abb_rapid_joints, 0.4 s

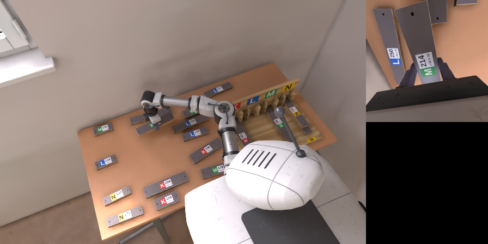R joints 25 93 -95 81 -87 85 138, 814 159 81, 1 0 -100, -99 -14 -1, 51. Torso joints 688. Base. Camera 10 256 1322, 51 -16 -84, -37 -93 -5
MoveAbsJ [24.7,92.8,-95.4,80.9,-86.6,84.8,138.1], vmax, fine, tool0;
g_MoveTo 51.4;
Set_torso [687.5];
Set_base [0.0,0.0,0.0];

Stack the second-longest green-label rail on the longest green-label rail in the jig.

MoveAbsJ [39.6,96.4,-92.1,94.3,-83.9,87.4,125.5], vmax, fine, tool0;
g_MoveTo 41.4;
